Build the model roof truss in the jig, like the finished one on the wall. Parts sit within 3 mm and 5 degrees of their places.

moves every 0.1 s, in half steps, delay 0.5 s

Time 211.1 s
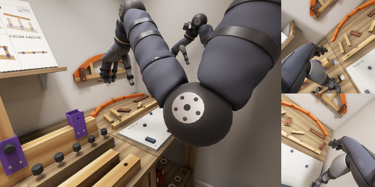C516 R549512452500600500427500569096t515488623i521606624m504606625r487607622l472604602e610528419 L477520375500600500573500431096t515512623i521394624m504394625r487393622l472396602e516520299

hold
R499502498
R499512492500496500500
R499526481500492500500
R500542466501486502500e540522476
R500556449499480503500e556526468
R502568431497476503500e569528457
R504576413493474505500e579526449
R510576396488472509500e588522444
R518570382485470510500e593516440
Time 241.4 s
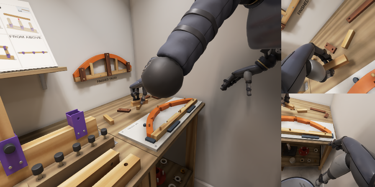C516 R608547411465593485451496587096t515488623i521606624m504606625r487607622l472604602e678534336 L494558424488599491565501424015t515469624i525440626m507438625r490458556l478459551e506507328

L559500495486562495500
L559500495486562495500
L559500495484562496500t503488497
L556504495483560495500e454434591
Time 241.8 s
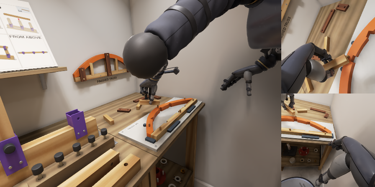C516 R608547411465593485451496587096t515488623i521606624m504606625r487607622l472604602e679533336 L508558422484598489521492403015t515469624i525440626m507438625r490457556l478458551e495494328

L544518497486546495500e468452585
L528528499493528496500e485480557
L511520500497514497500
hold
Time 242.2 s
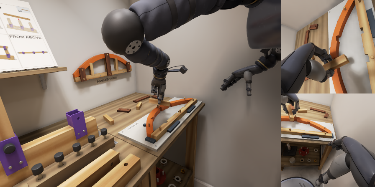C516 R608547411465593485451496587096t515488623i521606624m504606625r487607622l472604602e679533336 L523558421480597486467480408015t515469624i525440626m507438625r490457556l478458551e484480341

L500500500
hold
hold
L500506500499500501500
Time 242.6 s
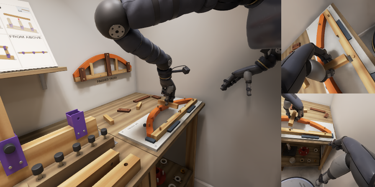C516 R608547411465593485451496587096t515488623i521606624m504606625r487607622l472604602e678534336 L529562420479596484445475421016t515470624i525440626m507438625r490457556l478458551e480474354

L501514499
L501514499499500501500
L501510499
L503506497
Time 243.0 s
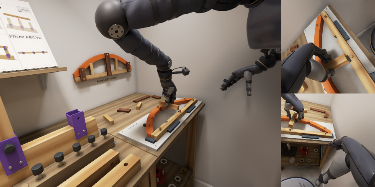C516 R608547411465593485451496587096t515488623i521606624m504606625r487607622l472604602e678534336 L529563420479596484444475421016t515470624i525440626m507438625r490457556l478458551e480474354

L504502496499500499500
L501502499494500492500
L497504503491500489500
L500504506498500490500
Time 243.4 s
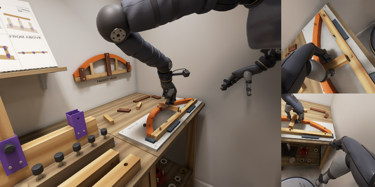C516 R608547411465593485451496587096t515488623i521606624m504606625r487607622l472604602e678534336 L529565420478596483444473421016t515470624i525440626m507438625r490457556l478458551e481478354

L502502504505500491500
L499500499514500488500
L496500496522500482500
L496504496523500481500
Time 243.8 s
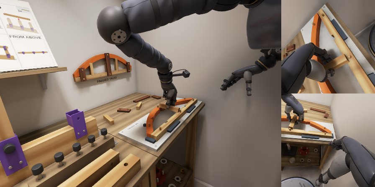C516 R608547411465593485451496587096t515488623i521606624m504606625r487607622l472604602e678534336 L530566419481596480443473422016t515470624i525440626m506439625r490457556l478458551e480477355

L494508495521500484500
L496512496514498491500
L496518499
L500518500
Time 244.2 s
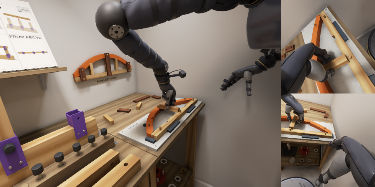C516 R608547411465593485451496587096t515488623i521606624m504606625r487607622l472604602e678534336 L530567420492599489441486420016t516470625i525440626m506439625r490457556l478458551e479471354

L500516500
L500510500
L500504500
hold
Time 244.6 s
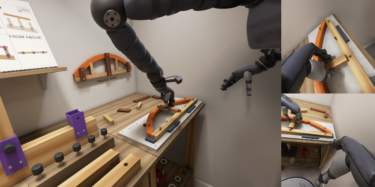C516 R608547411465593485451496587096t515488623i521606624m504606625r487607622l472604602e678534336 L529569419500600499441499419016t516470625i525440626m506439625r490457556l478458551e479470350

hold
hold
Le505512483
Le516534460
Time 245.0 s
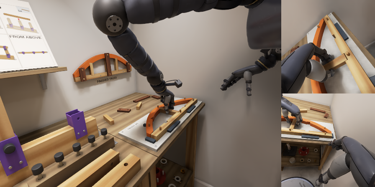C516 R608547411465593485451496587096t515488623i521606624m504606625r487607622l472604602e678534336 L529572419499600499441499419016t516470625i525440626m506439625r490457556l478458551e480472350

Le525548447
Le532556445
Le539560443
Le549568445
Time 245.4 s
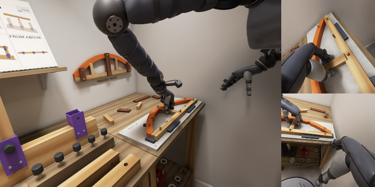C516 R608547411465593485451496587096t515488623i521606624m504606625r487607622l472604602e678534336 L529572419499600499441499419016t516470625i525440626m506439625r490457556l478458551e480474349

Le559572448
Lt501486496i498507498m500503499e564572455
Le570572464
Le577572470
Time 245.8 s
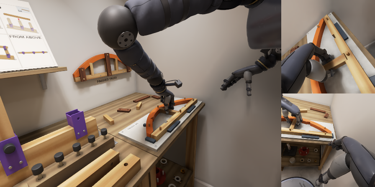C516 R608547411465593485451496587096t515488623i521606624m504606625r487607622l472604602e678534336 L529572419499600499441499419016t516470625i525440626m506439625r490457556l478458551e487485337

Le581572480
Le583568490
Le588564500
Le591562508
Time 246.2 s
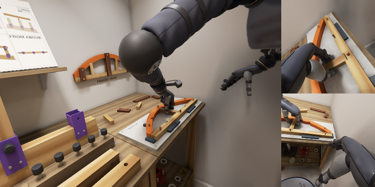C516 R608547411465593485451496587096t515488623i521606624m504606625r487607622l472604602e678534336 L529572419500600499441499419016t515470624i524440626m507439625r490457556l478458551e501501327

Le590558518
Le590552527
Le590546535
Le576536536
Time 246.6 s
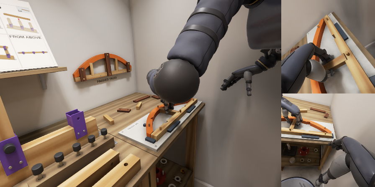C516 R608547411465593485451496587096t515488623i521606624m504606625r487607622l472604602e678534336 L529572419500600499441499419016t515470624i524440626m507439625r490457556l478458551e520516324

hold
Le509506508
hold
hold
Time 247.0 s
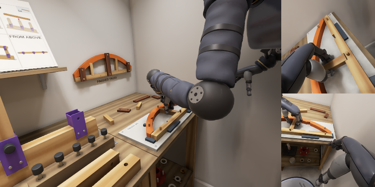C516 R608547411465593485451496587096t515488623i521606624m504606625r487607622l472604602e678534336 L529572419500600499441499419016t515470624i524440626m507439625r490457556l478458551e540528329

hold
L500500500t501493498i499504499m500502499
L500498500t500499500i500500501m500501500e484492493
L500496500t500502500i500498500m500498500e474490490
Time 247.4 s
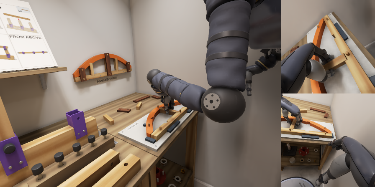C516 R608547411465593485451496587096t515488623i521606624m504606625r487607622l472604602e678534336 L529572419499600499441499419016t515470624i524440626m507439625r490457556l478458551e546531332

L500490500t500503500i500497500m500497500e474488490
L500468500t500503500i500496499m500496500e458482486
L495446506500506500500t500507500i500491500m500492500r500501502l500501501e445480495
L471444525500524500500t500507500i500490500m500491500r500504504l501503503e418486535
L444454551499544499500i500492500r500501505l500501504e392484577
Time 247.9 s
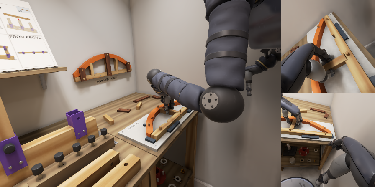C516 R608547411465593485451496587096t515488623i521606624m504606625r487607622l472604602e678534336 L529571419499600499441499419019t515472625i524438626m507437625r490457556l478458551e543529330

L425478569500558497500r500501503l501502504e385476609
L416498575500566497500i500499499r500500506l501501506e397466622
L413504575500568500500r500501505l501501504e413458632
L416504575501566501500
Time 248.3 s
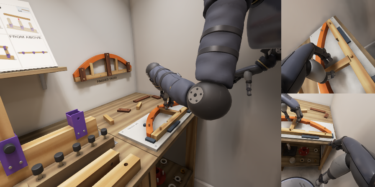C516 R608547411465593485451496587096t515488623i521606624m504606625r487607622l472604602e678534336 L526562421499600499435499424032t515477625i524430626m507430625r490458558l478459552e530526332

L423512568501560499500r500500502l500500501
L430518560501554499500l500500501
L440524553501546501500
L451530544501538501500
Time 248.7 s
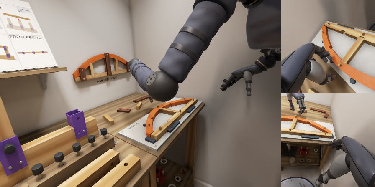C516 R608547411465593485451496587096t515488623i521606624m504606625r487607622l472604602e678534336 L509560437500600499407499464038t515480625i524427625m507427625r490460564l479461558e507519359

L468524528501524501500
L488510510501510501500
hold
L500500500
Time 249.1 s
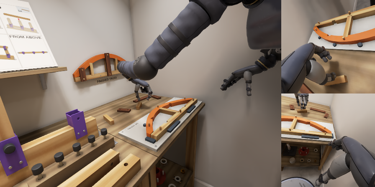C516 R608547411465593485451496587096t515488623i521606624m504606625r487607622l472604602e678534336 L492564452500600499400500509038t515480625i524427625m507427625r490460566l479461559e501507387

hold
hold
hold
hold
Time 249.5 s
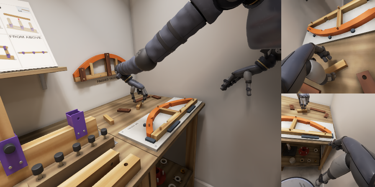C516 R608547411465593485451496587096t515488623i521606624m504606625r487607622l472604602e678534336 L489566454500600500401500517038t515480625i524427625m507427625r490460566l479461560e502503397

L503500500
L503500500
hold
hold
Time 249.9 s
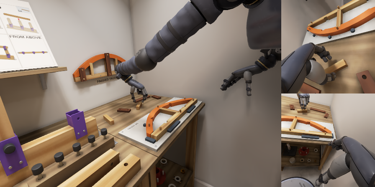C516 R608547411465593485451496587096t515488623i521606624m504606625r487607622l472604602e678534336 L489567455500600500401500516038t515480625i524427625m507427625r490460566l479461560e502503397

L499518499500504500500t500494500i500504500m499505500
L496538499500506500500
L499538499t500494500i500504500m500505500
L500526500t500495500i500504500m500505500
L501514499t500495500i500504500m500505500
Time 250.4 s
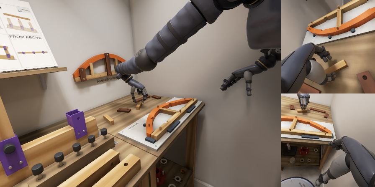C516 R608547411465593485451496587096t515488623i521606624m504606625r487607622l472604602e678534336 L489567455500600500401500516038t515480625i524427625m507427625r490460566l479461560e502503397

Lt500495500i500504500m500505500
Lt500495500i500504500m500505500
Lt500495500i500504500m500505500
Lt500500499i500504500m500501499
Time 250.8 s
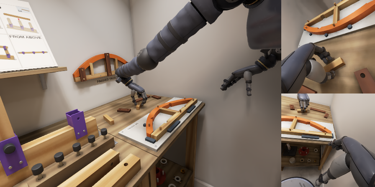C516 R608547411465593485451496587096t515488623i521606624m504606625r487607622l472604602e678534336 L489573454500600500402500519028t515474625i524431625m506432625r490460566l479461560e505503401

Lt500497499i499500500m500502499
Lt500492497i499501499m500504498r500500499l500500499
Lt501487497i499503499m500506498r500500497l501500497
L500486500t501486496i499505498m500507497
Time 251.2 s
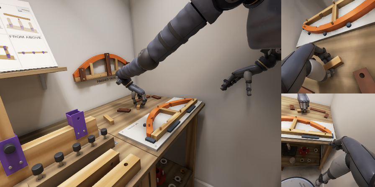C516 R608547411465593485451496587096t515488623i521606624m504606625r487607622l472604602e678534336 L489574454500600500402500519018t515469625i524436625m506437626r490460566l479461560e505503401

L500460503t501488497r500500497l501499497
L504442490499496501500r500500497l501499497
L512436470497486503500
L518438454499478504500t500488497i500505499m499507498r500500497l500500498e461508401
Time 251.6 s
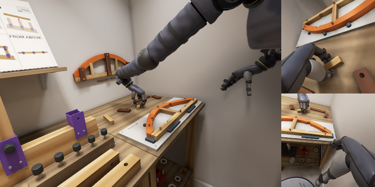C516 R608547411465593485451496587096t515488623i521606624m504606625r487607622l472604602e678534336 L489574454500600500402500519017t515468624i523436625m506437626r490460566l478461559e505503401

L526460437497470506500r500500497l500500498e463504384
L533486424496462507500
L538498418496458510500r500499497l500499498e507528375
L542500405498452511500e535542366
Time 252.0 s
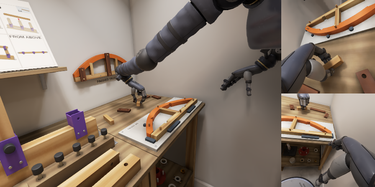C516 R608547411465593485451496587096t515488623i521606624m504606625r487607622l472604602e678534336 L489565453499600499401499516016t516468624i523437625m507438625r490460561l479460555e500505391

L546500392498446514500e553538352
L548500384499442516500
L548500381501442517500r499499499l500499499
L550500382501444517500
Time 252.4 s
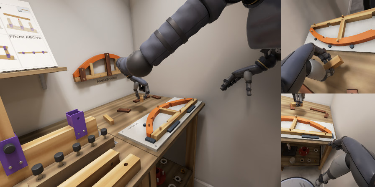C516 R608547411465593485451496587096t515488623i521606624m504606625r487607622l472604602e678534336 L495558438493600496401493492016t515468625i524437625m506438626r490460558l479460553e496508364

L547502391502446518500e620496371
L534514420502460515500e607496411
L521528454500478508500
L509524481500490503500
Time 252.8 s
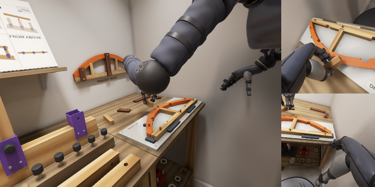C516 R608547411465593485451496587096t515488623i521606624m504606625r487607622l472604602e678534336 L505558414485598491414482452016t515468625i524437625m506438626r490459557l479459552e511514330

hold
hold
hold
L500508500499504499500
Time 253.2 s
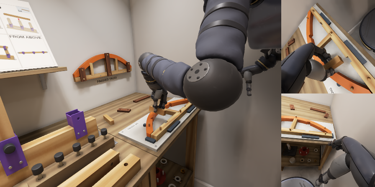C516 R608547411465593485451496587096t515488623i521606624m504606625r487607622l472604602e678534336 L513560393477596486439474425016t515468625i524437625m506438626r490458556l478458551e533513309

L499516501500506497500
L497516503
L499512501
L503506497
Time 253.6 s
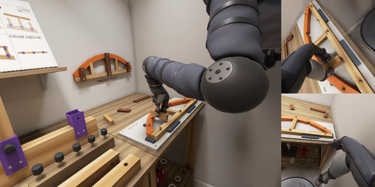C516 R608547411465593485451496587096t515488623i521606624m504606625r487607622l472604602e678534336 L514562392476596486441474423016t515468625i524437625m506438626r490458556l478458551e535513309

L506502497499500499500
L503502500493500490500
L497506503490500485500
L497504503494500486500
